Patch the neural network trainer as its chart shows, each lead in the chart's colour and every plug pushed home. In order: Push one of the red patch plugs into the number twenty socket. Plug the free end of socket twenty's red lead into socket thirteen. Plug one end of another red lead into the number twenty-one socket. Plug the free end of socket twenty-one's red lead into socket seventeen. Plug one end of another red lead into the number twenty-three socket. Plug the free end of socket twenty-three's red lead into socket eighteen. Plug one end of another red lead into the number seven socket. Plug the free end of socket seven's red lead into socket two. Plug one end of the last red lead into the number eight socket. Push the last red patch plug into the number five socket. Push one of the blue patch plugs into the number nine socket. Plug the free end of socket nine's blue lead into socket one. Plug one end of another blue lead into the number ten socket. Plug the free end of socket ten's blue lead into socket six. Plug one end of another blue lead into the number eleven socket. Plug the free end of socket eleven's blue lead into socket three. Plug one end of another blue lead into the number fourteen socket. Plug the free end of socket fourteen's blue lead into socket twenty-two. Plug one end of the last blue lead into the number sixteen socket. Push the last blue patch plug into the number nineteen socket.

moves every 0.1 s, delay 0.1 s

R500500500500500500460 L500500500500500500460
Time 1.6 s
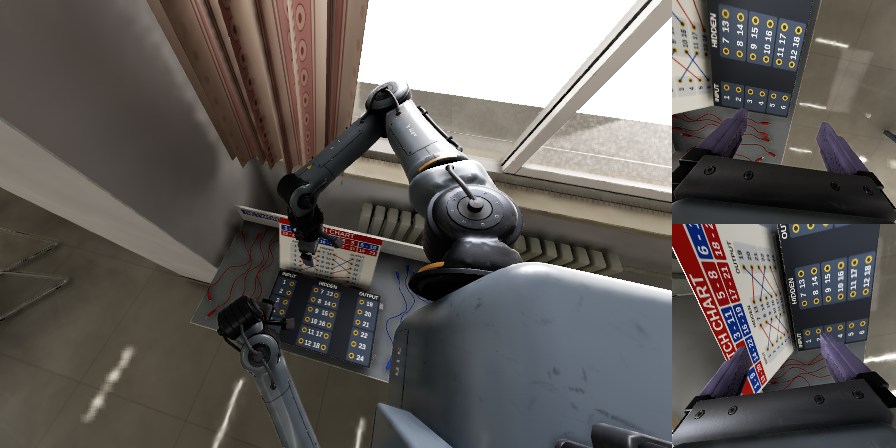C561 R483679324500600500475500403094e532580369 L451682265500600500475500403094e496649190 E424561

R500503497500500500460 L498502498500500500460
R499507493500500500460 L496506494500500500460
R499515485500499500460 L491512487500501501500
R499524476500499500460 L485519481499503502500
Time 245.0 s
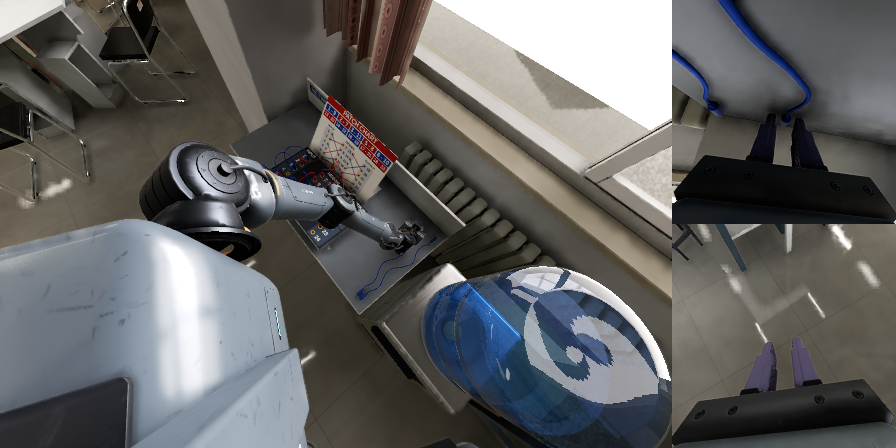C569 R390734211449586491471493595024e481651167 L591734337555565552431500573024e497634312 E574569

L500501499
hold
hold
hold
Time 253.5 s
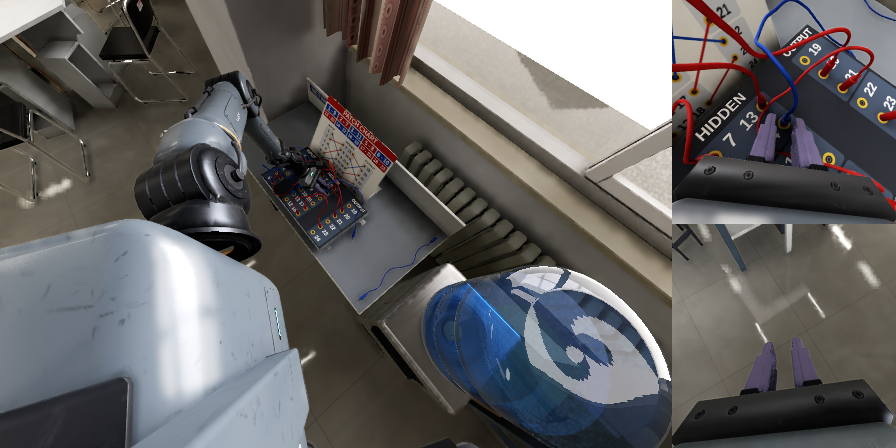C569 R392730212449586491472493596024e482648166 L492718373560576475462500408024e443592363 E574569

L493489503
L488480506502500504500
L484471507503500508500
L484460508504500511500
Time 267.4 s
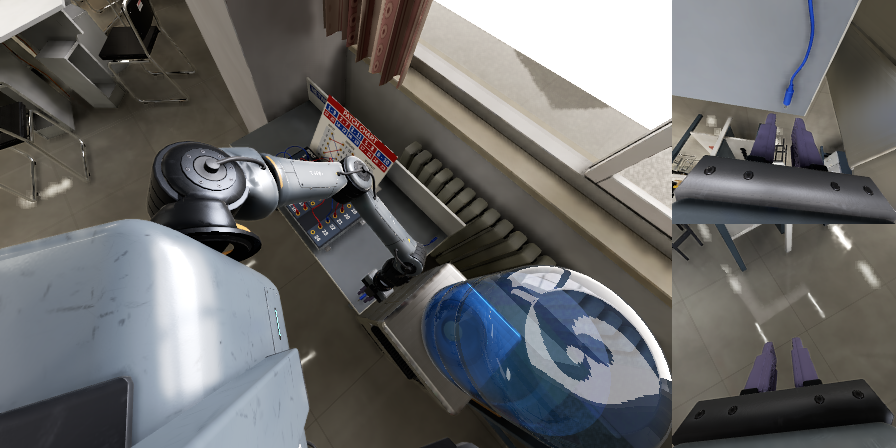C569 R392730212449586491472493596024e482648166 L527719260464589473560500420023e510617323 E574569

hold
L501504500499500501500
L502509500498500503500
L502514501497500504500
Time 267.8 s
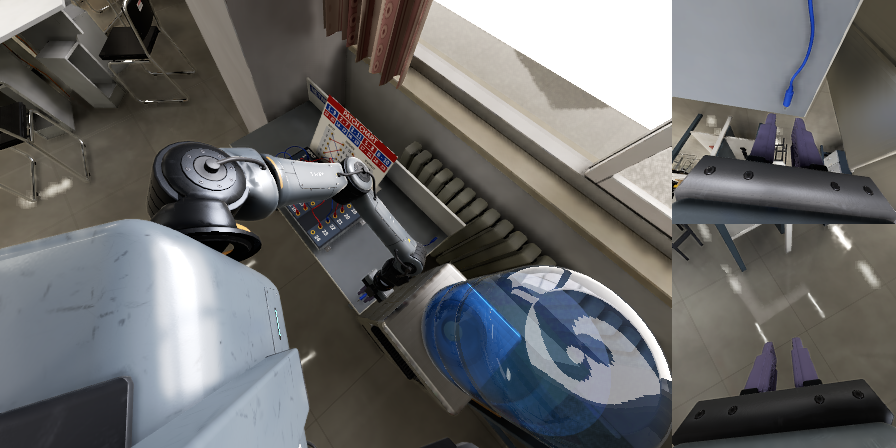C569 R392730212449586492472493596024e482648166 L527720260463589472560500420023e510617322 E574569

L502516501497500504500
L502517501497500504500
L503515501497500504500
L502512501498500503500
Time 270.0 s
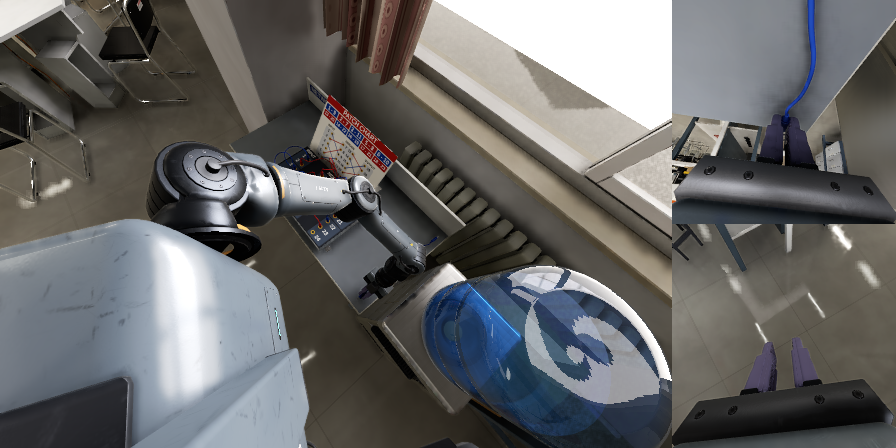C569 R392730212449586491472493596024e482648166 L528728262455583467559499419010e513621311 E574569

L489468520495502495500
L487463523491503492500
L484461527488504488500
L482460528485505484500
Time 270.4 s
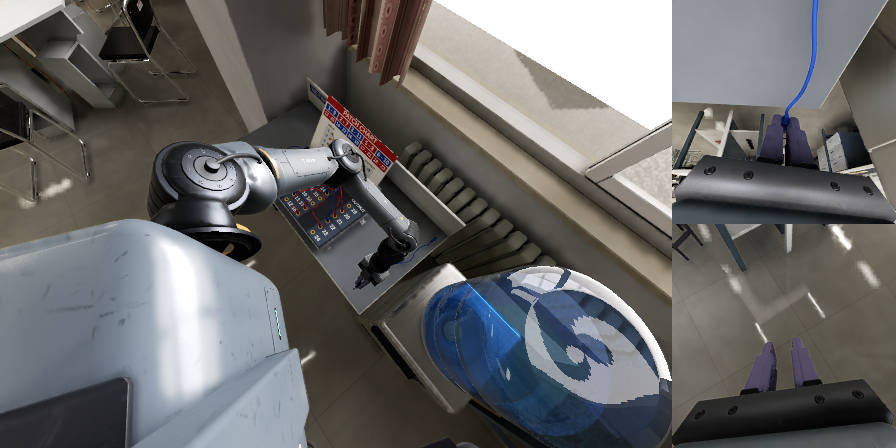C569 R392730212449586491472493596024e482648166 L524715270461584462556489418010e504614333 E574569

L480461528484506480500
L480462528485506477500
L480463530487507476500
L479464532489507474500
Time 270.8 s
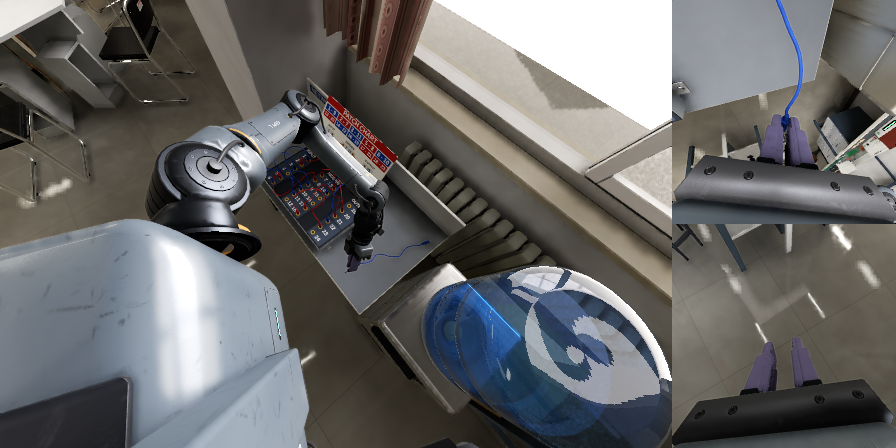C569 R392730212449586491472493596024e482648166 L516698283482582446541457419010e478601357 E574569

L478466534492507473500
L476468536496507473500
L475470539499507473500
L474473542502508473500
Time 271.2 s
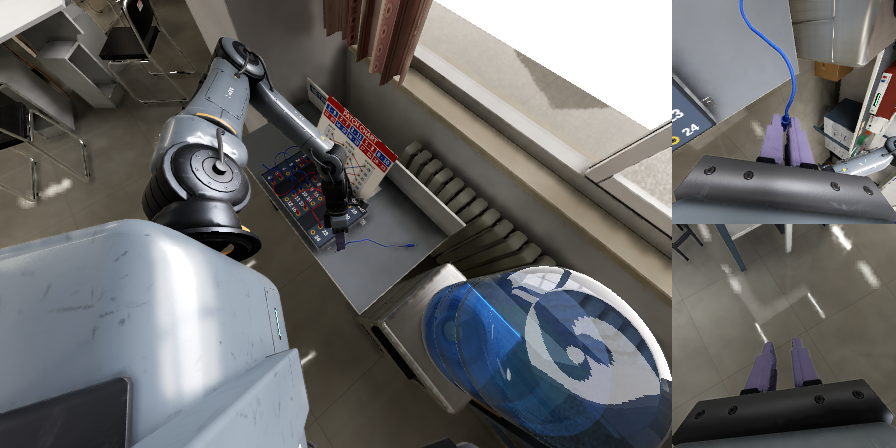C569 R392730212449586491472493596024e482648166 L505680300511577438505437423010e449580368 E574569

L473478546506508474500
L473483549509508474500
L473486551512509475500e469459486
L473489552514509477500e473469485
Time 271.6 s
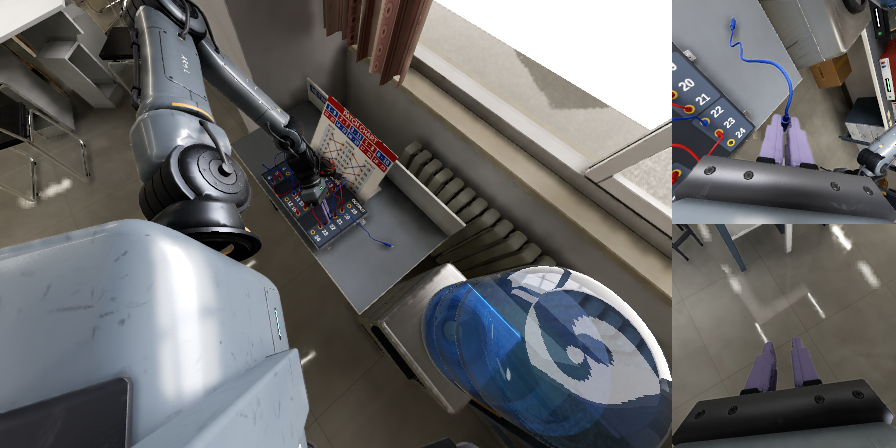C569 R392730212449586491472493596024e482648166 L493671321533575443471450418010e429556365 E574569

L475492553517510479500e481475487
L477496554519512480500
L480507552517511484500
L484522546514509489500
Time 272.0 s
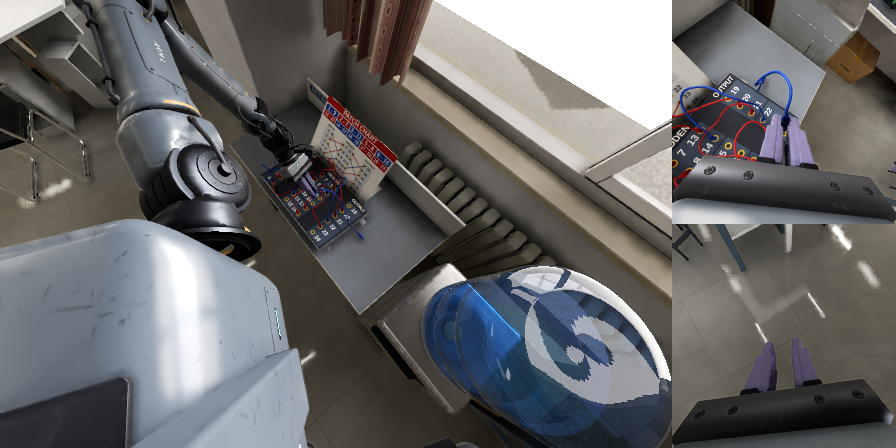C569 R392730212449586492472493596024e482648166 L482668345549575455447485417010e421545360 E574569

L490540531509506494500
L496554518505503497500
L499561509503501499500
L499561505
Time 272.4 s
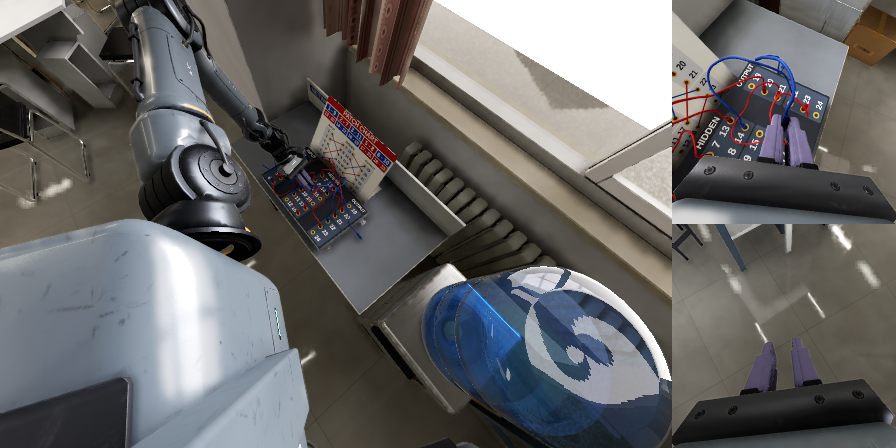C569 R392730212449586492472493596024e482648166 L479687358552575459439500421010e427557364 E574569

L499553503
L499544501
L500530500
L500519499
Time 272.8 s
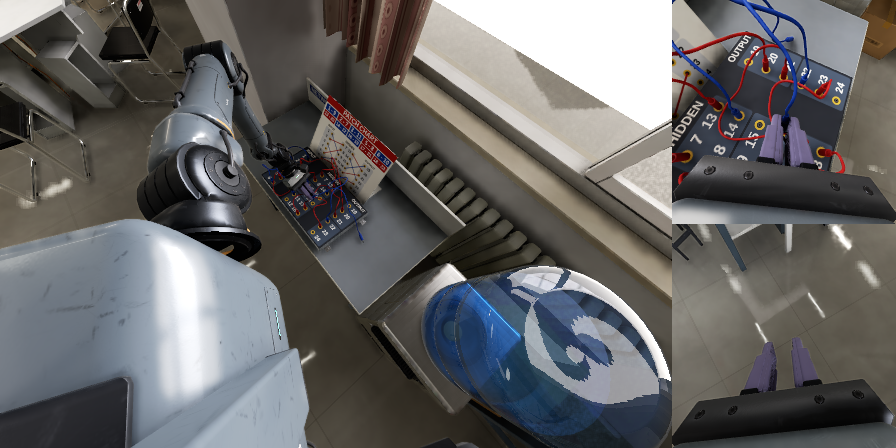C569 R392730212449586491472493596024e482648166 L478709359552575460439500421010e439579366 E574569

L500509500
hold
hold
hold
L496503503
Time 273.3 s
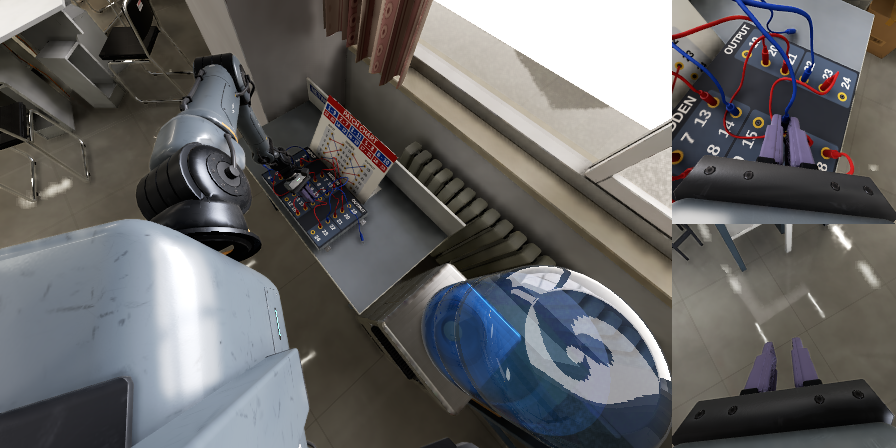C569 R392730212449586492472493596024e482648166 L478712359552575460439500421010e441584366 E574569

L493506504
L494505498
L498502492
L503501491
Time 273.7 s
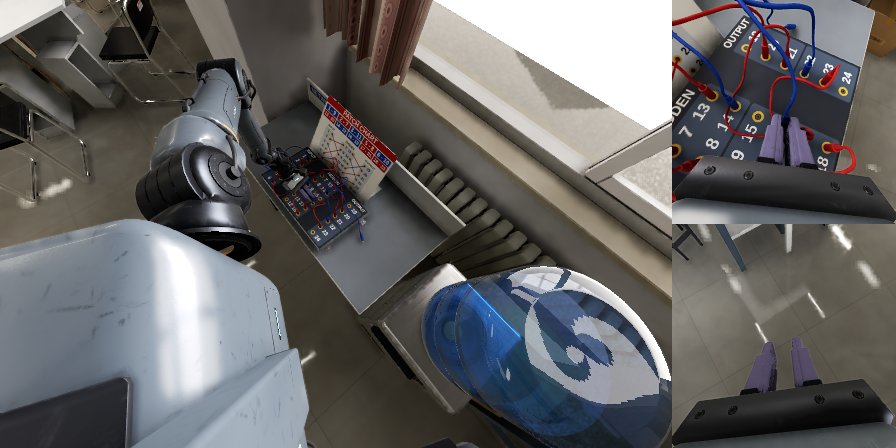C569 R392730212449586492472493596024e482648166 L476714359552575460439500421010e441586365 E574569

L507500493
L509500497
L510500503
L507500507
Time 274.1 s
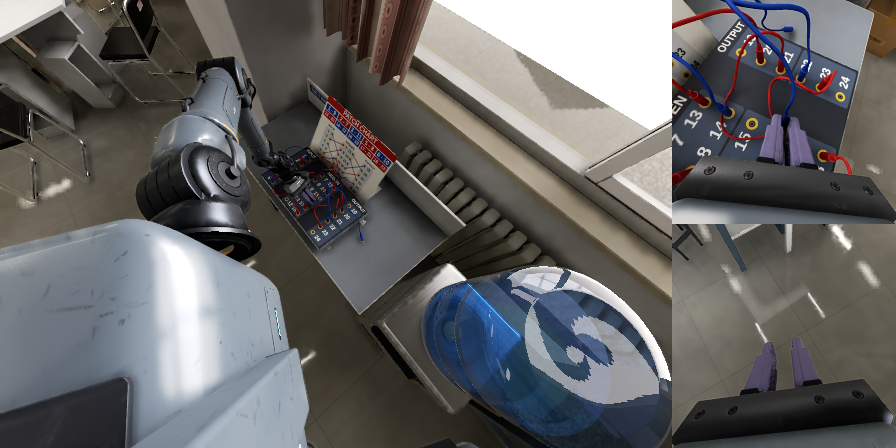C569 R392730212449586491472493596024e482648166 L478714357552575460439500420010e441585365 E574569

L503500509
L497500509
L493500507
L490500503
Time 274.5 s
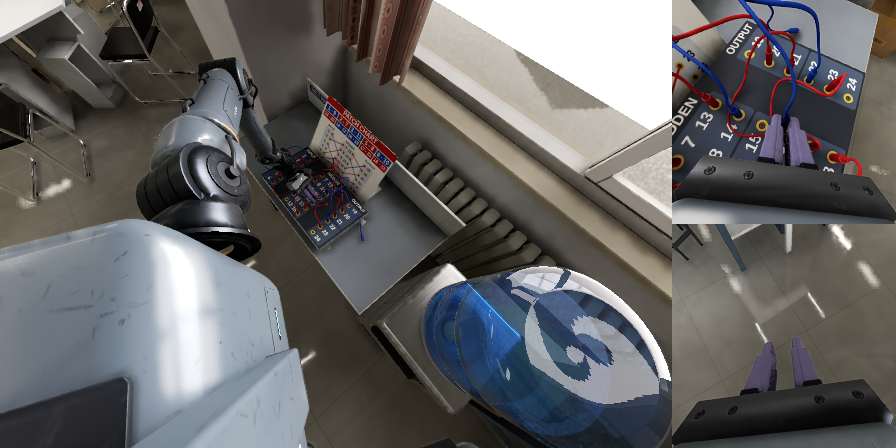C569 R392730212449586492472493596024e482648166 L480714360552575460439500421010e442586365 E574569

L491499498
L498498494
L505498493
L505501496
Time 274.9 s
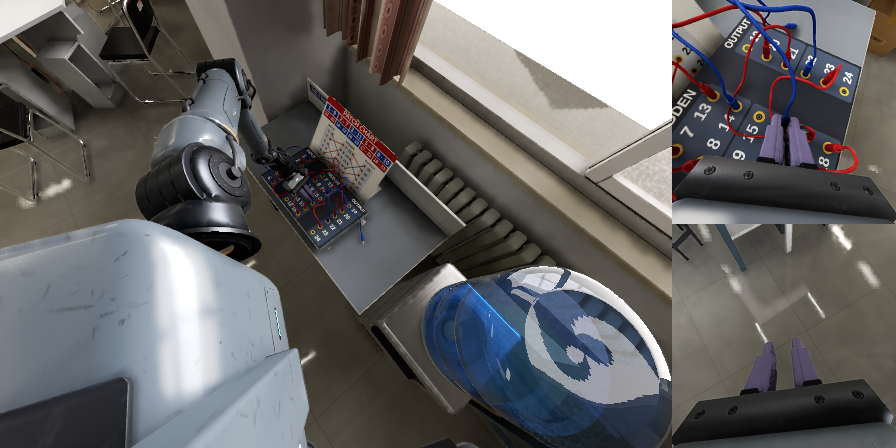C569 R392730212449586491472493596024e482648166 L477713360552575460439500420010e441585365 E574569

L502503499
L500504500
L500504500
L500504500
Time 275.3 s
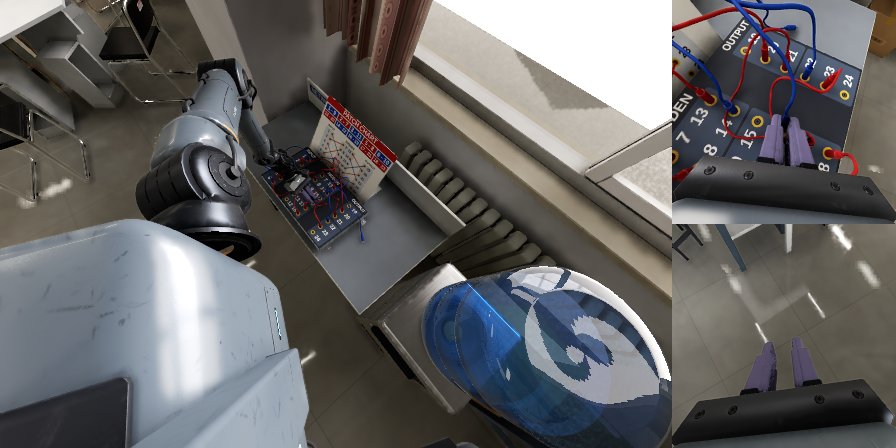C569 R392730212449586491472493596024e482648166 L478714359552575460439500420010e441586365 E574569

L500504500
hold
hold
L499502500500500500508
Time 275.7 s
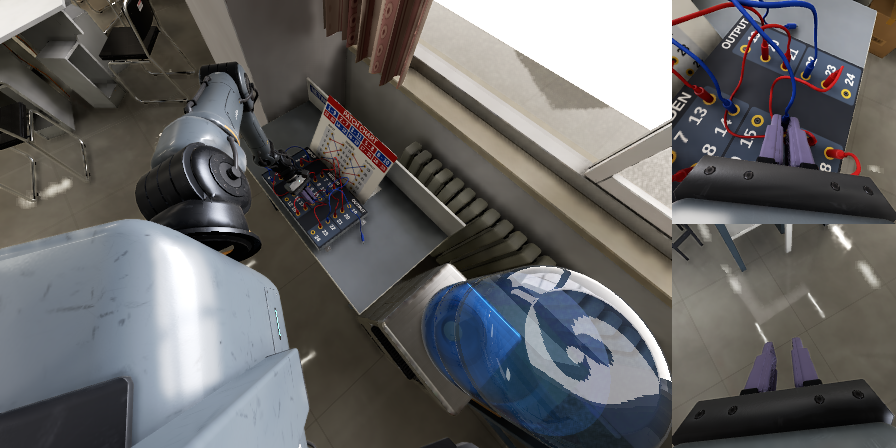C569 R392730212449586492472493596024e482648166 L478715359552575460439500421010e442587365 E574569

L498501501
L496501503
L494501504
L493501505
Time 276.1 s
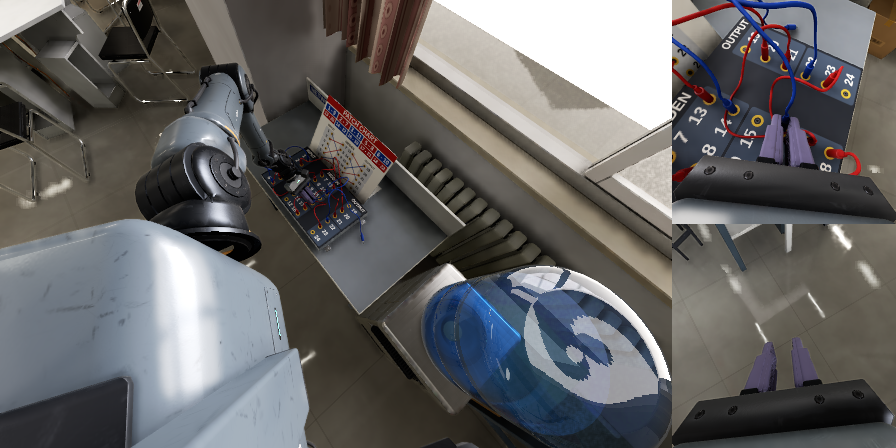C569 R392730212449586491472493596024e482648166 L478715359553574459439500421010e442588365 E574569

L493501505
hold
hold
hold
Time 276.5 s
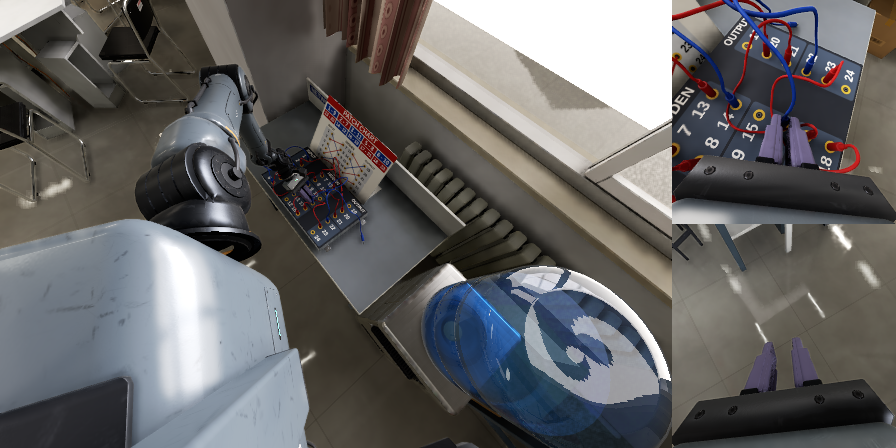C569 R392730212449586492472493596024e482648166 L476715361553575460439500421011e441588364 E574569

L498503500501500502490
L499506500502500503500
L500509498505500506500
L501511495507500509500
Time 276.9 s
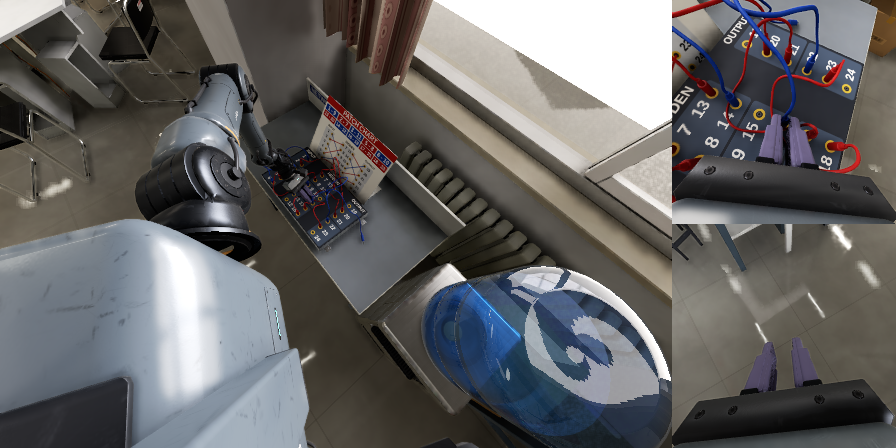C569 R392730212449586492472493596024e482648166 L476715361552575460439500421011e441588365 E574569

L501510495506500508500
L500510496e507501501
L499511498497500497500
L497511499493500492500
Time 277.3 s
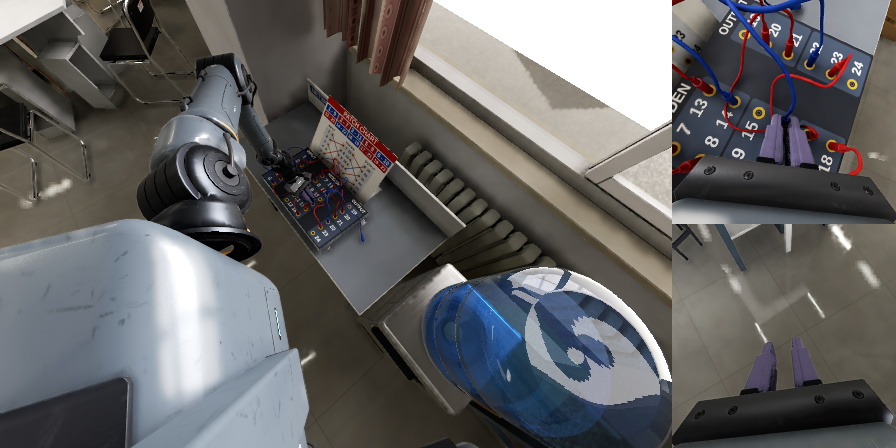C569 R390734212449586491471493595024e481651166 L473720361546582466440501420010e439588366 E574569

L497511498495500494500
hold
L498512498502500504500
L499513497504500506500
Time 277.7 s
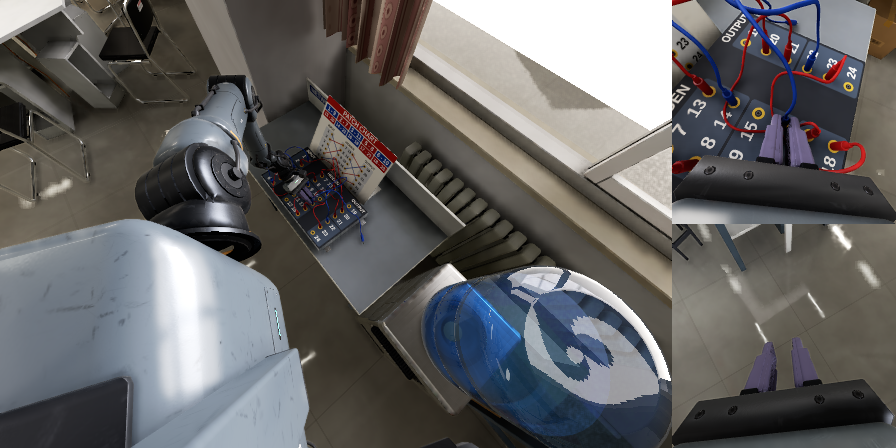C569 R392731212449586492472493596024e482648166 L476718360554573459439500421010e443593363 E574569

hold
hold
hold
L499506499501499502500
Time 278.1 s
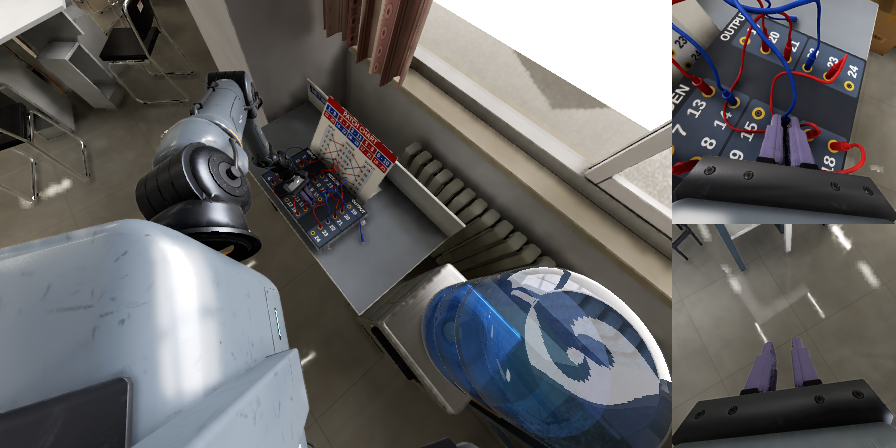C569 R392731212449586492472493596024e482648166 L476718360552575460438500421010e443591364 E574569

L500501500500499501514
L500499500
hold
L500500501500500500500
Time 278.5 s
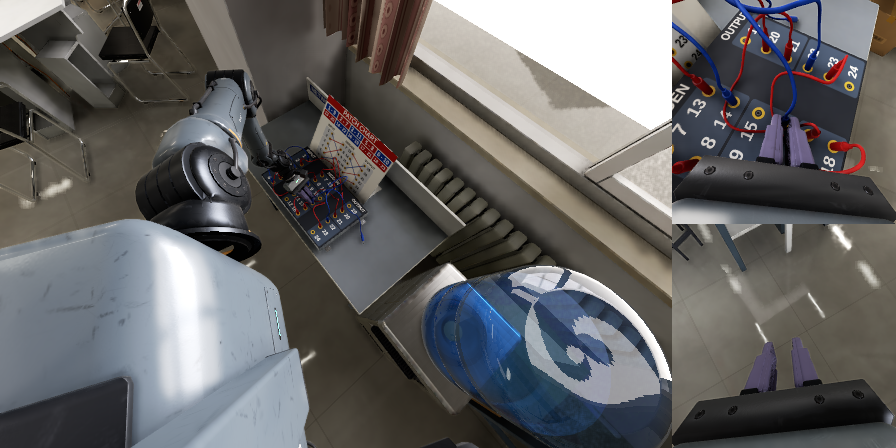C569 R392730212449586492472493596024e482648166 L476717360552575460439500421016e443590364 E574569

L500500500
hold
hold
hold
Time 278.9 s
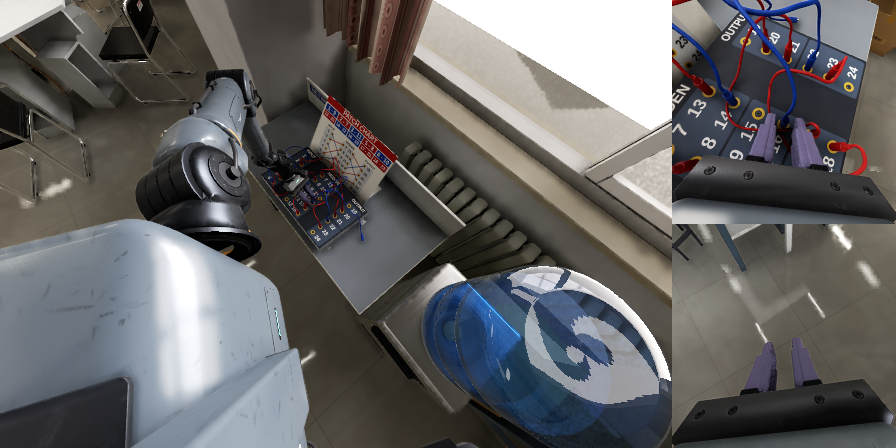C569 R392730212449586492472493596024e482648166 L476717361552575460439500421024e443590364 E574569

L497496502
L493490505501500501500
L489481509503500504500
L488473511505500506500
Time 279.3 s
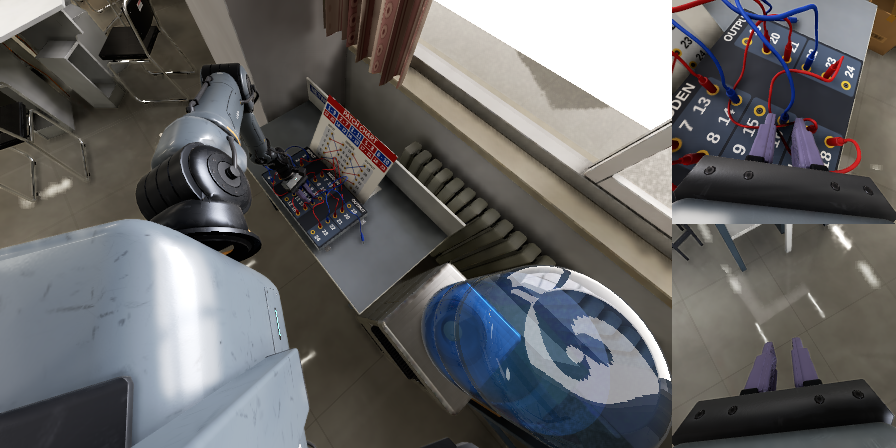C569 R392730212449586492472493596024e482648166 L474714362551577461439500421024e442588365 E574569

L487466510506500509500
L488461508506500510500
L490453506504498509500
L493447504501495508500
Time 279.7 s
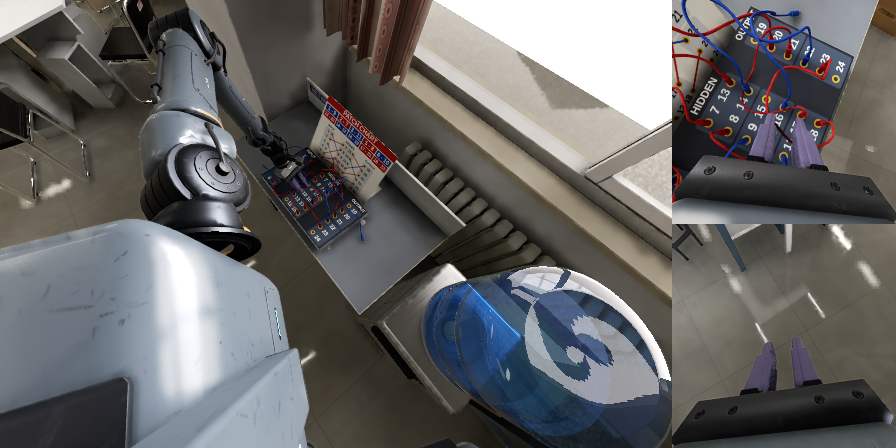C569 R392730212449586492472493596024e482648166 L469698366541586469440500420024e432566366 E574569

L501445499496488507500
L511448492491481508500
L523462483488475510500
L533477476486470512500e491496494
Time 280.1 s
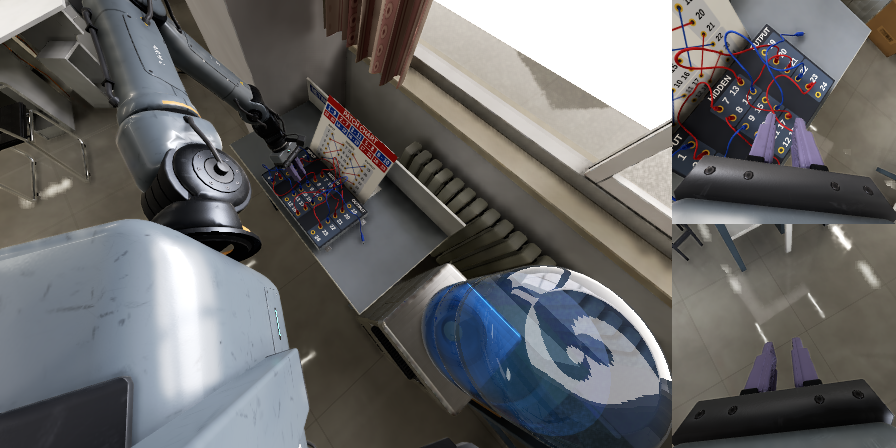C569 R392730212449586492472493596024e482648166 L471675364536588471460487409024e419546359 E574569

L538490472485469513500
L539498471486469513500
L539504471487469514500
L539508471487470515500
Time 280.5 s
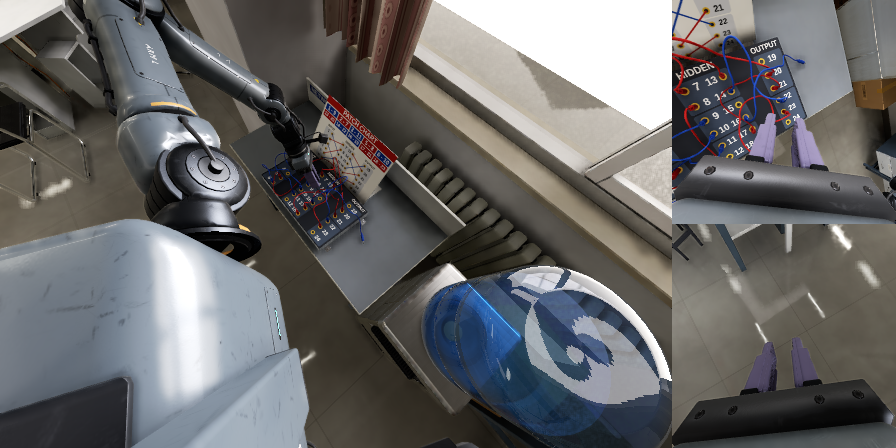C569 R392730212449586492472493596024e482648166 L485670353533589469503466406024e418547359 E574569

L538511471487470516500
L537513473489470517500
L536516473491471518500
L536520473492470518500
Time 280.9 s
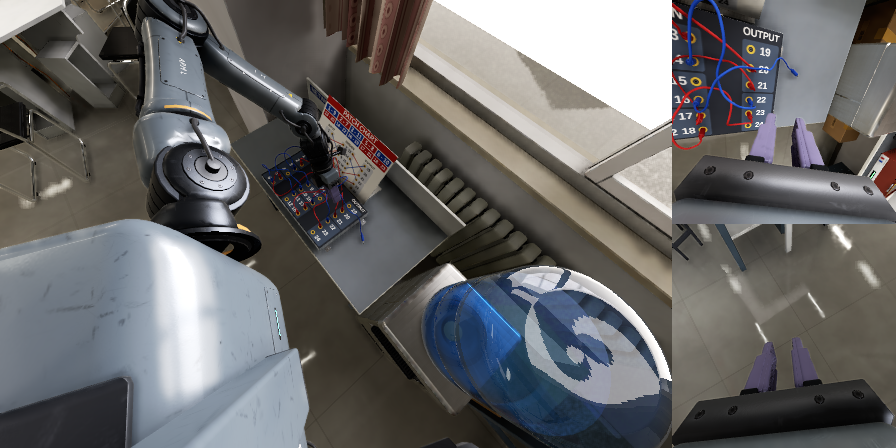C569 R392730212449586492472493596024e482648166 L504676339525591466558458430024e429559365 E574569

L535524474493469518500
L532528476495469519500
L529532478498469519500
L526537480500470519500e551535494
